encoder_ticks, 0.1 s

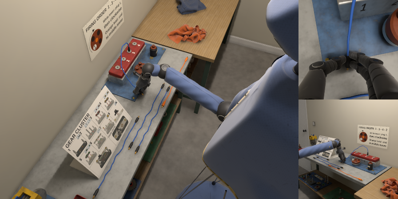R joints 16 1 -9 87 -34 -84 127, 825 -98 810, 29 4 -96, 13 -99 -1, 7, tips 0 -17 176, 15 11 177, -15 15 178. Torso joints 922. Base. Camera 3 592 2148, 43 -41 -80, -69 -72 -1
2231,2062,1942,3034,1659,1094,3488,7,0,-17,176,15,11,177,-15,15,178,922,0,0,2048

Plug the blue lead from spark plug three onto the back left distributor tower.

2230,2061,1945,3042,1657,1087,3483,0,0,7,164,15,-7,169,-15,-5,170,922,0,0,2048
